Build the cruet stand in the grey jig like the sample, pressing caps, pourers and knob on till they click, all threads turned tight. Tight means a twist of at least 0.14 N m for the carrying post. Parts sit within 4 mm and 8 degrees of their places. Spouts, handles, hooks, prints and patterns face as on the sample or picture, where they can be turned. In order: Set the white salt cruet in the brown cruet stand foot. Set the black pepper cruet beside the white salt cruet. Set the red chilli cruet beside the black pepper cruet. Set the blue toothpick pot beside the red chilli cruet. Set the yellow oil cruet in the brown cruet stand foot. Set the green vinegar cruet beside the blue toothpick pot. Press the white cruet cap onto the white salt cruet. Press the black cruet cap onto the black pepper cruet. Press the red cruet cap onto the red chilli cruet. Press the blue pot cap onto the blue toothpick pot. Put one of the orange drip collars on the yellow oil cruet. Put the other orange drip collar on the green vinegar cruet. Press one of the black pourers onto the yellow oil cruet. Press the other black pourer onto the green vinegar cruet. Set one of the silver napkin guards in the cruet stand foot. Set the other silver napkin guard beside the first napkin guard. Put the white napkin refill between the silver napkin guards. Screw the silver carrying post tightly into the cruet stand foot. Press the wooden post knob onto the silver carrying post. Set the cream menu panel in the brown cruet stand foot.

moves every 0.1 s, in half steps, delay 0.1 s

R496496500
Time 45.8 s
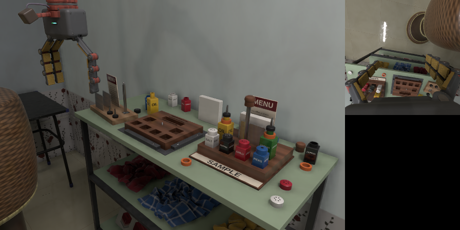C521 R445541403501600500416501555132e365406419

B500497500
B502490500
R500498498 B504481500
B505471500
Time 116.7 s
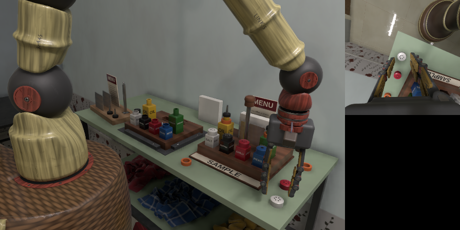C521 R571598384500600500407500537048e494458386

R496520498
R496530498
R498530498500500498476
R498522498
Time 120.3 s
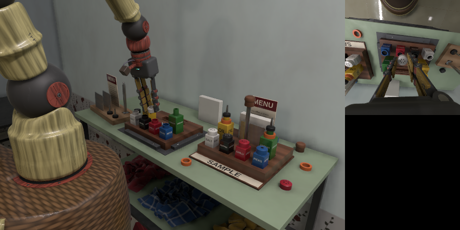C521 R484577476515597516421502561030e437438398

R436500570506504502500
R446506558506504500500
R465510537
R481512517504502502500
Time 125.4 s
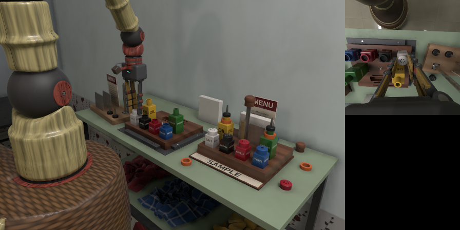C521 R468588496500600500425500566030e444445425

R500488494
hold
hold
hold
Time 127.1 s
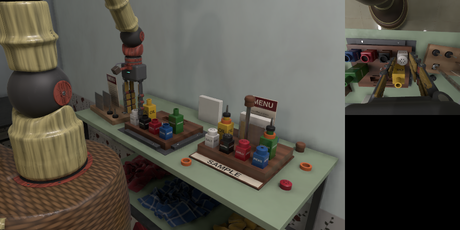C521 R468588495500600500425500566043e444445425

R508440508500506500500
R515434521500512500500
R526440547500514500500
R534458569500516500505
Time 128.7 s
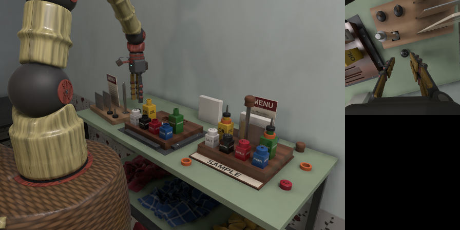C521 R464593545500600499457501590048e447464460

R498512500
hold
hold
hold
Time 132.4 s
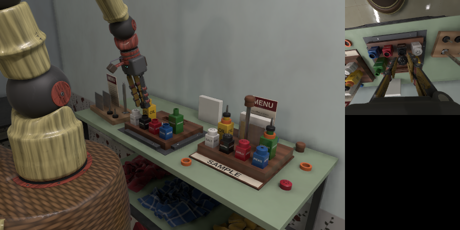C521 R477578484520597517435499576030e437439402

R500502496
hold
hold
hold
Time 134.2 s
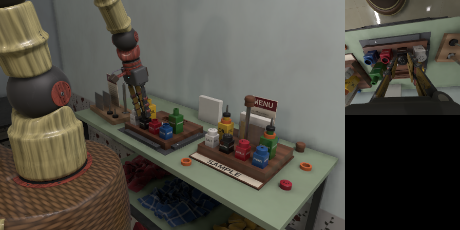C521 R478587484517597514436500577030e440441410

R498496496500500500500
hold
hold
hold
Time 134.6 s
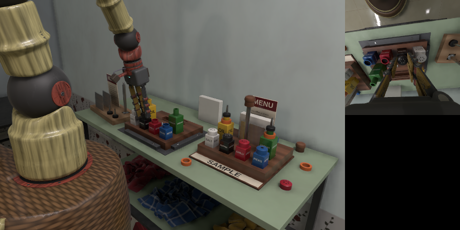C521 R478587484516598514436500577030e440441410

R504500498492500510500
R504500500483500519500
R506500502481500523500
R504502502485500520500
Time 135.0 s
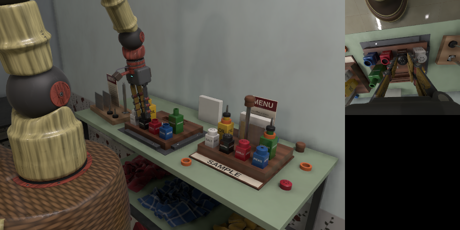C521 R478587484509599508436500577030e443442414

R500506498
R498512494498500502500
R498518492
R498526492
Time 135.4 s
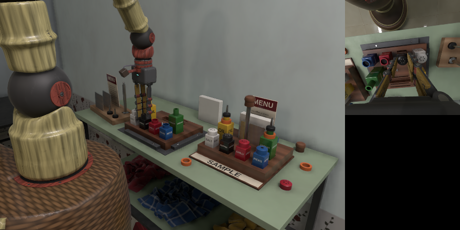C521 R479589485501600501436500577030e447443420

R498532492
R498536492
hold
hold
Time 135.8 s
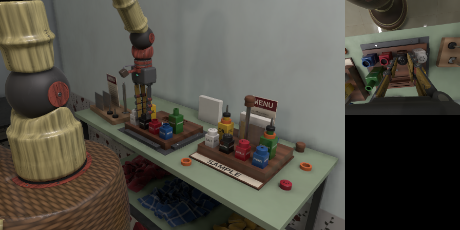C521 R479589485501600501436499577030e447444421

R498518494
R500504494
R500494496
R498486494
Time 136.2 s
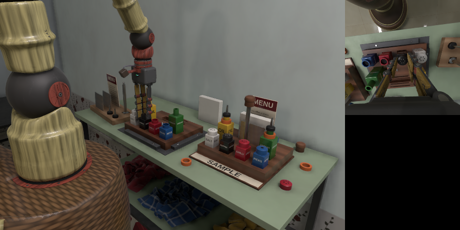C521 R479589485501600501436500577030e447443420

R498484494
hold
hold
hold
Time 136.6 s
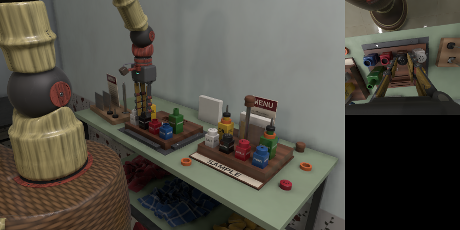C521 R479587485500600501436500577030e446443419

hold
R500502498
R500504498
R500504498
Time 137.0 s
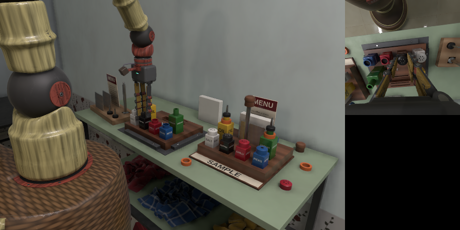C521 R479587485500600501436500577030e446443419

R500502498500500500513
R500502498
hold
hold
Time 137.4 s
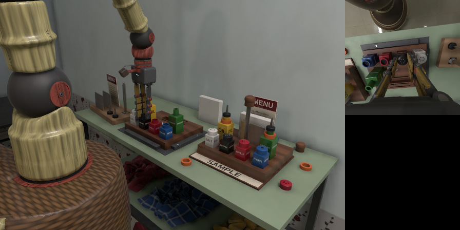C521 R479589485501600500436500577030e447443420

hold
hold
hold
hold
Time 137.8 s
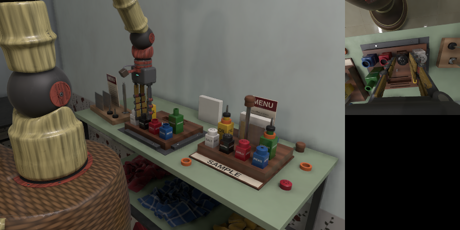C521 R479589485501600500436500577043e447443420

R500478496
R502458492502498500500
R517450473502490500500
R534456449500482500500
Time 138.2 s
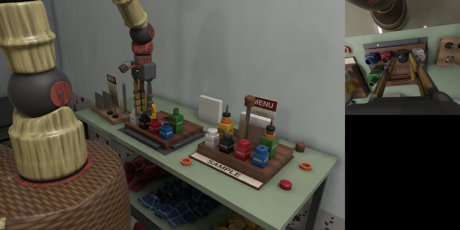C521 R479583484501600501435499576043e445442417

R550464432500474500500
R561472422500470500505
R569478416498470500500
R571482416498470500500
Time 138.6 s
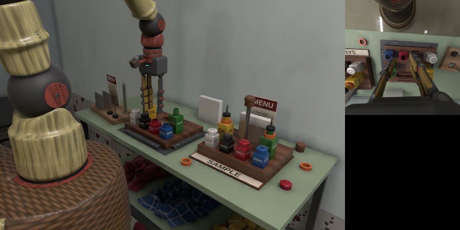C521 R490577469500600502421499562043e444438406

R573486418498468500500
R575486421498468498500
R579488423498470498500
R581490423498470498500
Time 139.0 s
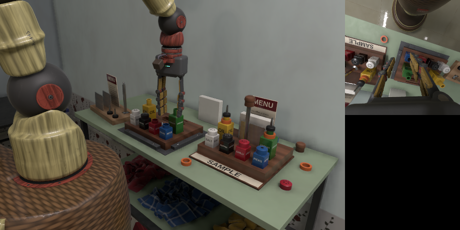C521 R506574453500600502409499542048e445437400

R583494425498470498500
R582496429498468498500
R584498431498468498500
R586500431498470498500
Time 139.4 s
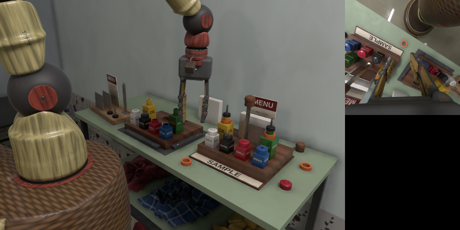C521 R523573437499600502402499520048e451438399

R586502433498470498500
R588504437498468498500
R590508439498468498500
R590512441498470498500
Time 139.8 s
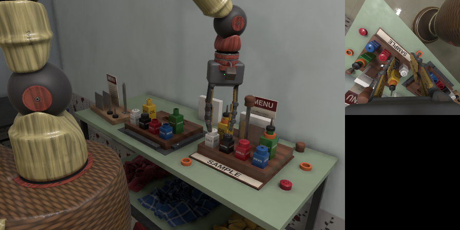C521 R542574424499600502400499497048e462440398

R592516443498470498500
R592518447498468498500
R592526451498468496500
R590532453500470496500
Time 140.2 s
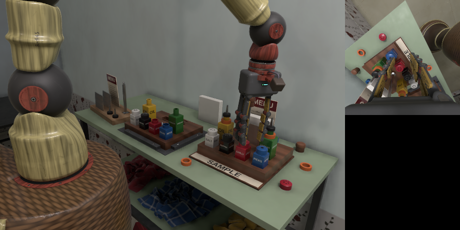C521 R562578412499600501403499475048e478446397

R585544459500470498500
R579554465498470498500
R561562474498472498500
R541560483500476496500
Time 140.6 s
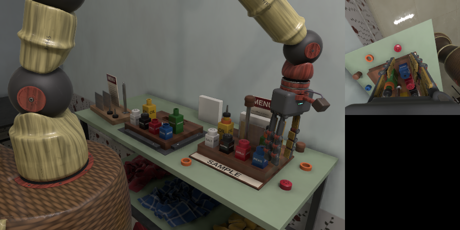C521 R580588404498600500411499454048e495455395

R518546491500484496500
R506530496500490496500
R500514500
R498504500
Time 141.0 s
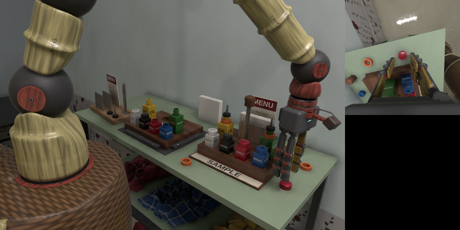C521 R584597402500600500417500445048e502462394

hold
R498498500
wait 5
R494496500
hold
R494496500
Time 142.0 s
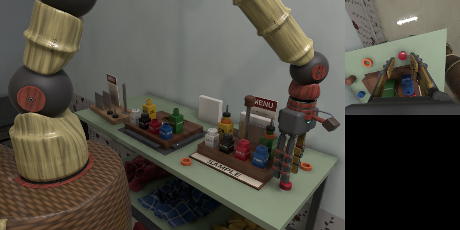C521 R584598402500600500417500445048e503462394

hold
hold
R498508498
R500522494
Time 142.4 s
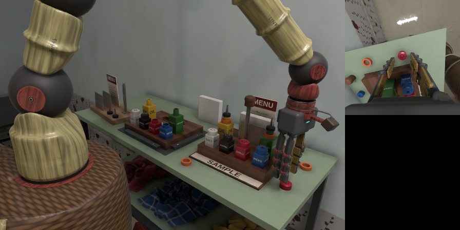C521 R584598402500600500417500445048e502462394

R498530494
R498528498500500500476
R498522500
R498514500
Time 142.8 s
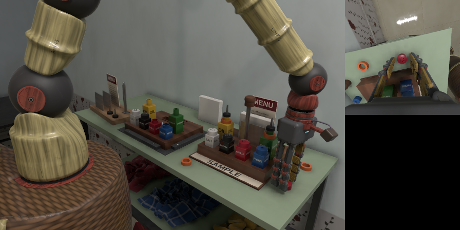C521 R584605401500600500417500445048e505466394

hold
hold
hold
hold
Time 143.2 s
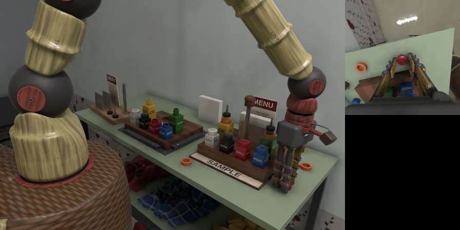C521 R584606401500600500417500445031e506467394

hold
R496476500
R494454502502498500500
R490428508504498502490
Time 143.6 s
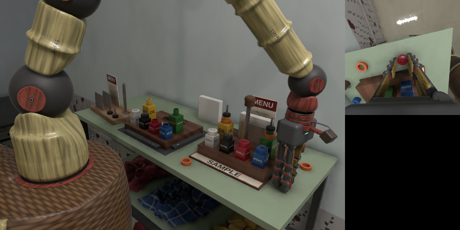C521 R584602402500600501417501444030e504464394

R480416511504498504500
R467408523504498504500
R455408532504498504500
R443416542504498504500
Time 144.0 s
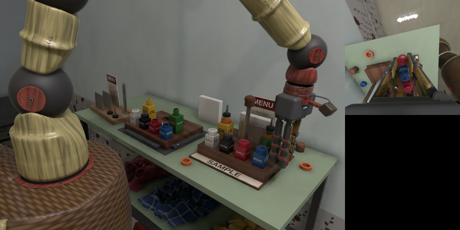C521 R579586405498600503418501443030e497457394

R432430548506498506500
R424444553506498506500
R420454557506498506500
R416464561506498506500
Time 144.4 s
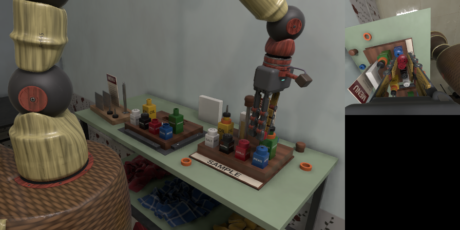C521 R565572416496600506419500442030e483447396

R412472563506498506500
R412480563506498506500
R412486565506498504500
R410492565506498504500
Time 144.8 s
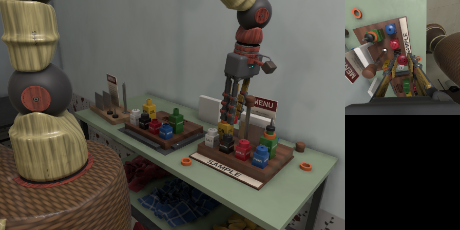C521 R547567430493599510419500441030e470441398

R410498563506498506500
R412502563506498506500
R412504565506498506500
R410508565506498504500
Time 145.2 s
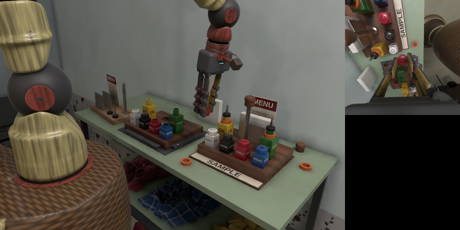C521 R526568445489599513420499440030e457438400

R412512563506498504500
R412514563506498504500
R414518563506498506500
R414522563506498506500
